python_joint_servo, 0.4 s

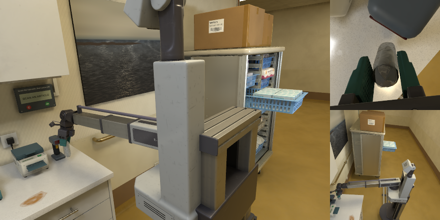R joints -10 172 218 8 -77 -32, 864 171 129, 20 17 -96, 66 -75 0, 33. Torso joints 746. Base. Camera -398 577 641, 66 -70 -27, -73 -68 -4
arm.servo_j([-0.177, 0.172, 0.218, 0.141, -1.344, -0.557])
arm.gripper.move(0.033)
torso.move(0.746)
base.move(0.000, 0.000, 0.000)

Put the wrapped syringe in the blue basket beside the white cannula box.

arm.servo_j([-0.176, 0.171, 0.217, 0.147, -1.334, -0.560])
arm.gripper.move(0.032)
torso.move(0.794)
